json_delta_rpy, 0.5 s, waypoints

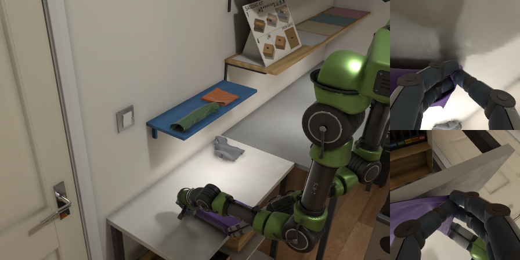R 377 160 48, 62 55 -56, -29 82 49, 0, tips 0 -5 146, 12 3 148, -12 4 148. L 586 186 51, 38 -32 -87, 91 28 29, 0, tips 0 5 146, 12 -4 148, -12 -6 147. Camera -189 1071 1093, 55 -67 -50, -76 -64 1

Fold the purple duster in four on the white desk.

{"right": {"position": {"x": -2.1, "y": -0.3, "z": 1.3}, "rotation": {"roll": 0.4, "pitch": -0.2, "yaw": 0.0}, "thumb": {"thumb_x": 0.0, "thumb_y": 12.8, "thumb_z": -6.2}, "index": {"index_x": 0.0, "index_y": -11.0, "index_z": -5.2}, "middle": {"middle_x": 0.0, "middle_y": -9.9, "middle_z": -4.4}}, "left": {"position": {"x": -1.9, "y": 0.3, "z": 0.9}, "rotation": {"roll": 0.1, "pitch": -0.1, "yaw": 0.1}, "thumb": {"thumb_x": 0.0, "thumb_y": -13.7, "thumb_z": -6.2}, "index": {"index_x": 0.0, "index_y": 11.0, "index_z": -5.0}, "middle": {"middle_x": 0.0, "middle_y": 10.2, "middle_z": -4.4}}}
